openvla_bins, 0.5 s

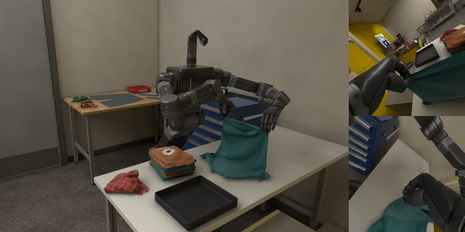R 294 4 1547, -2 96 29, 88 -12 46, 0, tips 16 49 121, 21 56 126, 4 55 126, -12 50 121, -27 51 109. L 460 69 1335, -28 96 -6, 56 21 80, 0, tips 17 -42 122, 22 -57 125, 5 -57 125, -13 -53 122, -28 -54 110. Base. Camera 1482, 2 -96 -29

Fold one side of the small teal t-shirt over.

152 153 155 124 126 136 1 128 128 128 128 128 128 128 128 128 128 128 128 128 128 128 153 154 156 130 129 126 0 128 128 128 128 128 128 128 128 128 128 128 128 128 128 128 128 128 128
